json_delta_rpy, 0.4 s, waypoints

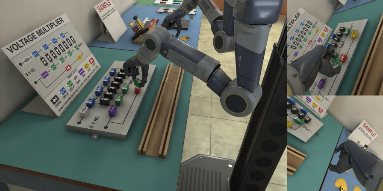R 343 -400 136, 0 1 -100, 100 0 0, 29, tips 15 16 124, 15 77 125, 7 44 74, -10 40 66, -21 39 59. L 408 29 93, 0 1 -100, -81 59 1, 19, tips 15 -23 124, 15 -68 125, 6 -45 63, -10 -43 56, -22 -42 51. Base. Camera 199 811 583, 19 -80 -57, -97 -23 0

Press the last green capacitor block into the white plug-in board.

{"right": {"position": {"x": 0.1, "y": 0.0, "z": -0.4}, "rotation": {"roll": -0.2, "pitch": 0.1, "yaw": -0.6}, "grip": 0.31, "thumb": {"thumb_x": 0.1, "thumb_y": -0.6, "thumb_z": 0.1}, "index": {"index_x": -0.4, "index_y": 0.4, "index_z": 0.0}, "middle": {"middle_x": 0.0, "middle_y": 0.0, "middle_z": -0.7}, "ring": {"ring_x": -0.1, "ring_y": -0.1, "ring_z": -0.2}, "little": {"little_x": 0.3, "little_y": 0.0, "little_z": 0.1}}, "left": {"position": {"x": 42.6, "y": -71.2, "z": -4.7}, "rotation": {"roll": -0.7, "pitch": -0.3, "yaw": -36.6}, "grip": 0.04, "thumb": {"thumb_x": 1.0, "thumb_y": -14.9, "thumb_z": -3.0}, "index": {"index_x": 1.9, "index_y": 14.7, "index_z": -3.8}, "middle": {"middle_x": 0.0, "middle_y": 0.3, "middle_z": -0.1}, "ring": {"ring_x": -0.3, "ring_y": 0.6, "ring_z": 0.2}, "little": {"little_x": 0.8, "little_y": 0.9, "little_z": 0.8}}, "base": {"forward": -0.4, "left": 0.2, "turn_left": 0.0}}
